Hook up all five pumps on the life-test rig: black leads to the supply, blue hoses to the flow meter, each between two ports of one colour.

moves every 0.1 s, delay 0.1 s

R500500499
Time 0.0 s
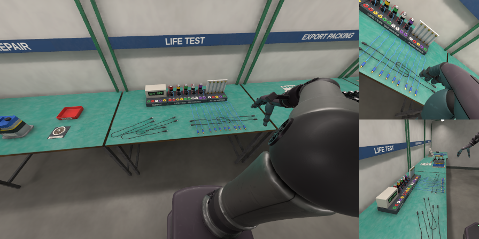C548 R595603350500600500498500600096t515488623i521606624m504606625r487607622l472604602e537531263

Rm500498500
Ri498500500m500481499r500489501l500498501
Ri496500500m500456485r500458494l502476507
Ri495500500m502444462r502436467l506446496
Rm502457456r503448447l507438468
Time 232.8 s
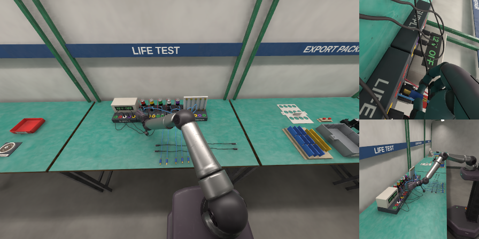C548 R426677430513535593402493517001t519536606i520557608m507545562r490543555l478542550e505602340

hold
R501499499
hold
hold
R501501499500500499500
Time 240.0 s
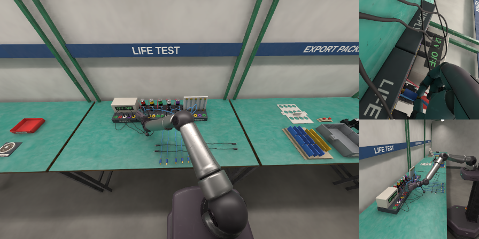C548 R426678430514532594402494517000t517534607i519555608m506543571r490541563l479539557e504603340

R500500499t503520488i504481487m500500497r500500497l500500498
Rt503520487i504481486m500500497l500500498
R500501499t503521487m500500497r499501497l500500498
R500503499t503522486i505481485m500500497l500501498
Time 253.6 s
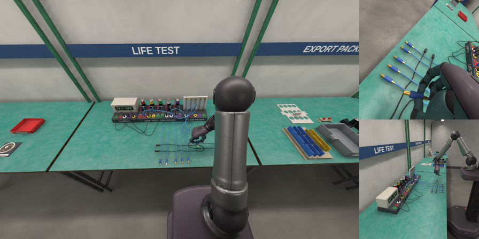C548 R527670354498600496400498496001t517536606i520558607m507545562r490543555l478542550e534549313

R506492540522499503500
R506494541522499503500
R506496543522498504500
R506499544522498504500
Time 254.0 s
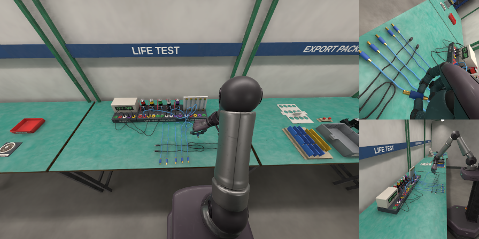C548 R529667369495597522400496493001t518536606i520558607m506545563r490543556l478542551e537548313

R506500545522498504500
R506501546522499504500t502510495i500492496
R506503547522499504500t502509495
R505504548523499504500t503511494i501491495
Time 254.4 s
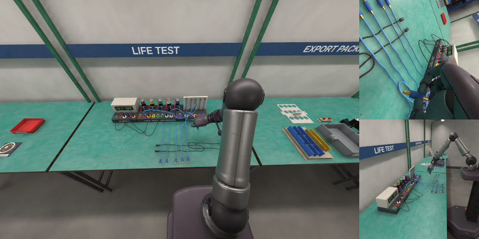C548 R531667386490588547401494490001t518536606i519558607m506545563r490543556l478542551e542552317

R505506548522499504500t502513493i502489495
R505507548522498505500t502515491i502488493e525529522
R504508549522498505500t502517490i503486492
R504509549522498505500t502518488i502484489
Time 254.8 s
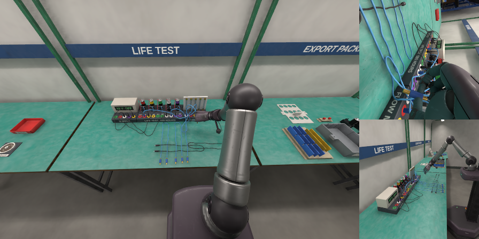C548 R533669404484572567401492486000t519536606i523558607m506545563r490543556l478542551e549560324

R503510548522499505500t503519487i499483488
R502511547522499506500t503519488i503483489
R501511545520499506500
R501510539514499504500
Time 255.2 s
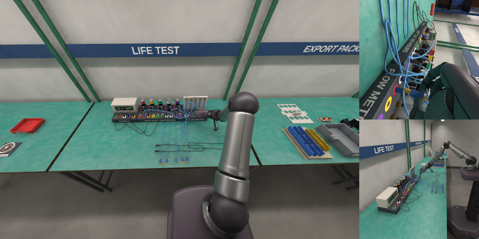C548 R533672422479551583402490482000t519537605i519558607m506545563r490543556l478542551e557574332

R500508530508499502500
R499505518t502517490i503484491
Rt502513493i502488493m500500499r500500499l500500499
R500500501t501508496i501492496
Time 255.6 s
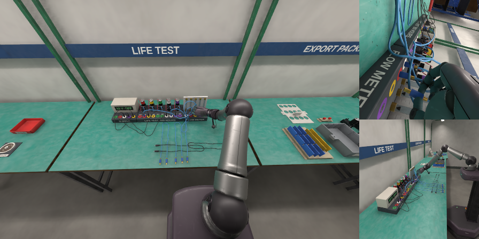C548 R534674433477543588403490480000t519537605i519558607m506545563r490543556l478542551e559586337

Ri501493496
hold
Rm500500501
hold
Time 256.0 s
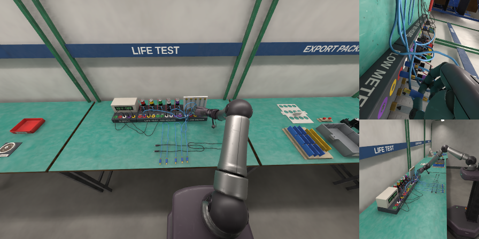C548 R534674433477542588403490480000t519536606i518558607m507545562r490543555l478542550e559586338

hold
R501505496504500498500
R501510494508500496500
R501512494509500496500
R500510496508501496500
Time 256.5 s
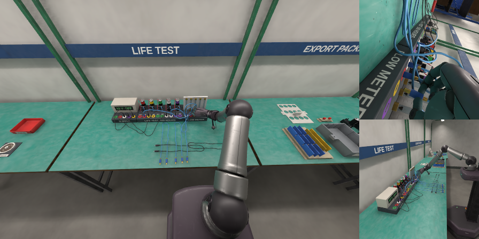C548 R534676432478538590402493479001t519536606i518558607m506545563r490543555l478542550e560587338

R500507498
R500505499503500499500
R500504499
R500503499
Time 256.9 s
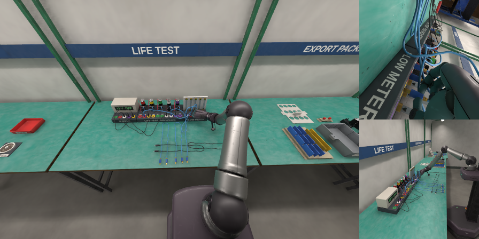C548 R534679432480534592402497479001t519536606i518558607m506545563r490543555l478542550e561589338

R500503499
R500503499
Ri502491495l501500501
R500502499t500512494i502488495
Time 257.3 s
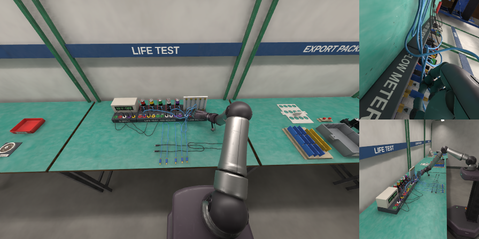C548 R534680432479533592402497479000t519536605i518558607m506545563r490543555l478542550e561590339

Rt501514492i503487493
Rt501516491i503485492
Rt502518489i504483489
Rt503523485i505479486
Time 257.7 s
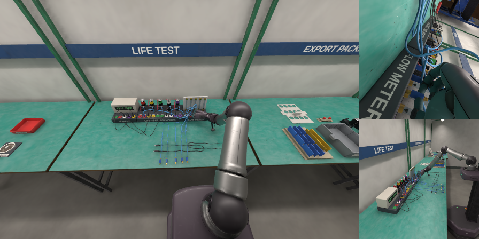C548 R534680432479533592402497479000t518537605i518558607m506545563r490543555l478542551e561590339

R501505499t504525482i506477483
R502508499
R503511499t504525482i506476482
R504513499
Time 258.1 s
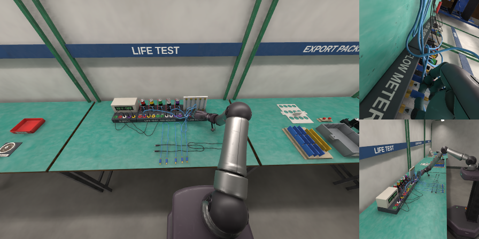C548 R534681432479533592402497479000t518537605i518558607m506545563r490543555l478542551e561591339

R505513500
R506514501
R508514500
R510514497
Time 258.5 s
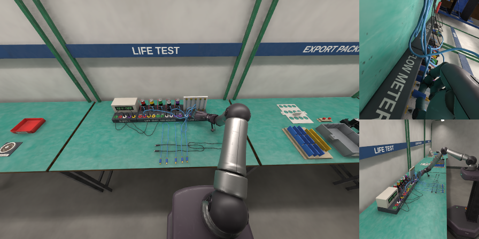C548 R534682433479532592402496479000t516539604i518559607m506545563r490543555l478542551e562593340

R509514494
R505514493
R501514495
R500514499i506473480
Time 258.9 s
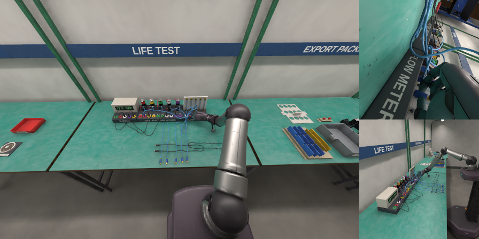C548 R535683432479532592402496479000t514540604i518560608m506545563r490543555l478542551e562594340

R503512503
R507510504
R510510502
R511509498
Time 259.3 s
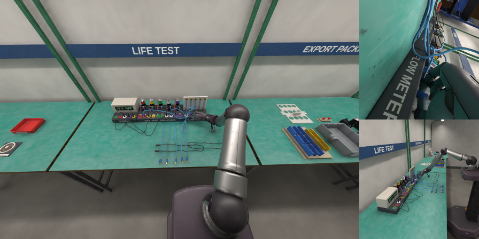C548 R534684433478533592402496478000t514540604i518561607m506545563r490543555l478542551e562595341

R506504496
R499499494t507522484i506472481
R498497494t506515490i504479487m500499503r500499502l500499501
Rt504501498i501493496m500498507r500498506l501498505
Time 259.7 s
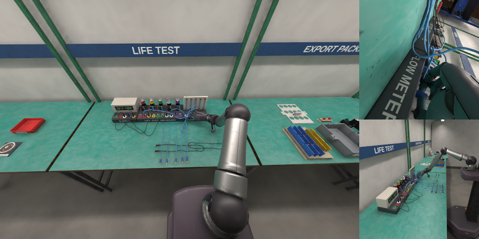C548 R534683432479533592402497479000t514540605i518561608m506545563r490543555l478542551e562594340

Rt503490501i499504499m500499507r500498509
R501499496t502489502i499506500m500500506r500498507l500499504
Rt501488502i499507500m500500506r500499505
Rt500495501i499504501m500499503l500500502
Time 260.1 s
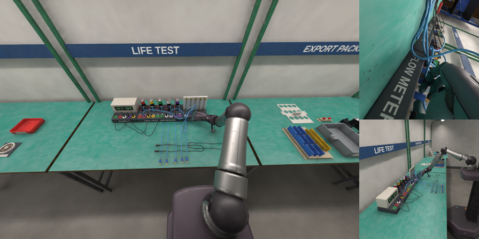C548 R534683431480533592402497479008t517531606i518564607m507544571r490540564l478540556e561592339

Rt500499500i500501500m500500503
hold
R498498499i500499500l500500501
R497497499l500500501
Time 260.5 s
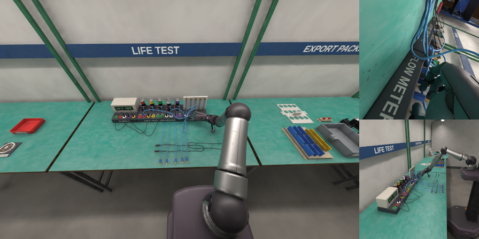C548 R534683431479533592402497479012t517528607i518566608m507543574r490540566l478540558e561592339

R497492499
R497487500
R498486500l500499501
R498490499
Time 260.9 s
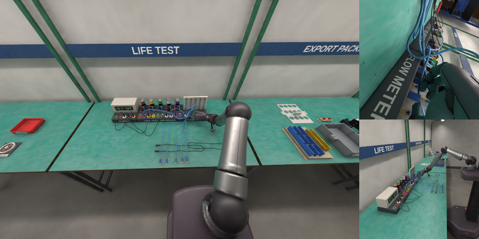C548 R533680431479533592402497479012t517528607i517565608m507543574r490540566l478540559e561590339

R499495499
Rl501500500
R500498499l501500500
hold
hold
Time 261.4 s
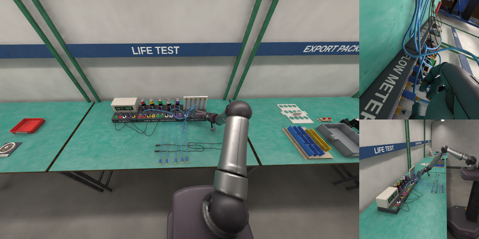C548 R533678431479533592402497479012t517528607i517565608m507543574r490540566l479539559e560588338

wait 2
R500496490e505494496
R501492481
R501485469
R501481462
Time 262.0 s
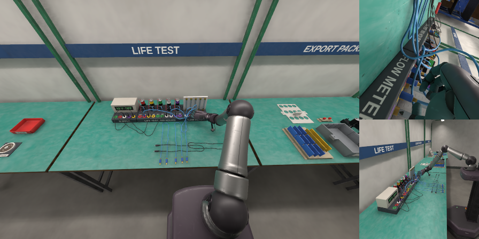C548 R533677428479533592402497479012t517528607i517565608m507543574r490540566l479539559e561586337

R501476457
R501473456
R501470458
R501471462
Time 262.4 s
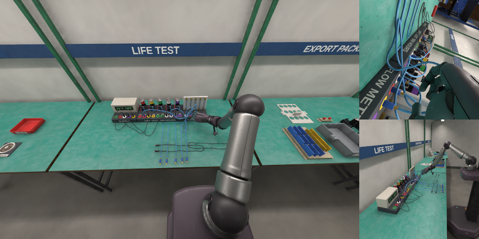C548 R533670414480533592402497479012t517528607i517565608m507543574r490540566l479539559e563574330

R501479475
R501490487
hold
hold
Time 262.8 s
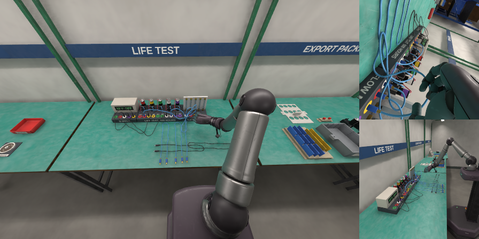C548 R533662405480533592402497479012t517528607i517565608m507543574r490540566l479539559e562565324

hold
hold
R498500498499500500500
R495502496497499501500
R490505492493497502500
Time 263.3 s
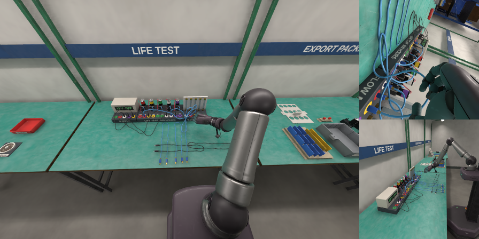C548 R533662404479534592402497479012t517528607i517565608m507543574r490540566l479539559e562565324

R485510487488496504500
R481514482483495505500e487501506
R477517476478494506500e483501507
R474519471474493505500e479501508
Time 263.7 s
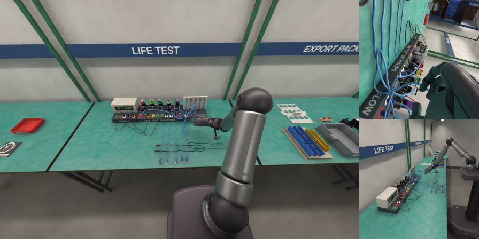C548 R527667400473546585404489476012t517528607i517565608m507543574r490540566l479539559e560565325

R474521466469493504500e477501508
R474522461466494503500e474501508
R476522457463494501500e472502507
R479521454461495499500e471502506
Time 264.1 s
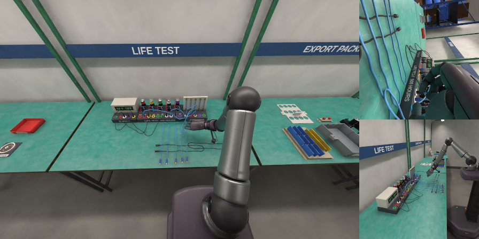C548 R517676387464572560407474475012t517528607i517565608m507543574r490540566l479539559e552565328

R483519453459497496500
R487517453459499493500
R491514453460500490500
R495511455462501487500
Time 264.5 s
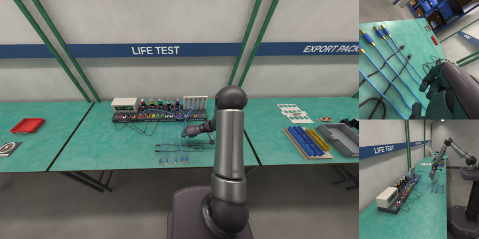C548 R511683369466592518406468486012t517528607i517565608m507543574r490540566l479539559e542565329

R499508459465502486500
R502506463468503484500
R504504468472504484500
R504502473476504485500e480501499
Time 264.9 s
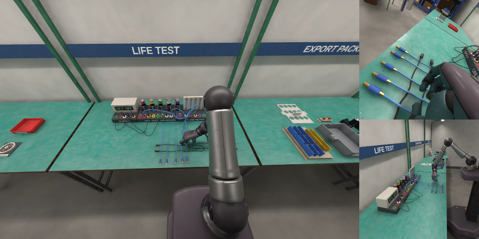C548 R511686354482596478402481499012t517528607i517565608m507543574r490540566l479539559e532566330

R504500478481503487500e485501499
R504500483486503489500
R503499489490502492500
R502499493
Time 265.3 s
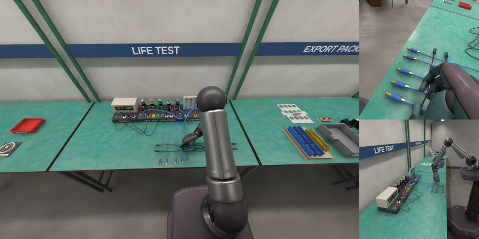C548 R513687346495591458400497506012t517528607i517565608m507543574r490540566l479539559e526566330

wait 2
R501500499
R501500499500500500500
hold
R501501495
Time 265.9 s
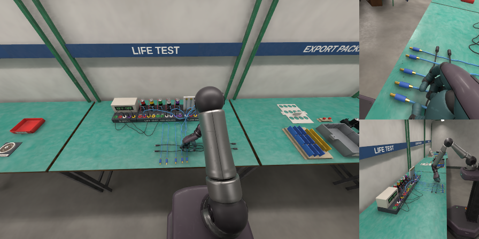C548 R513686344497589455400500507012t517528607i517565608m507543574r490540566l479539559e524566329

R500506483500499500500
R500514474
R500523476
R501528484500499499500
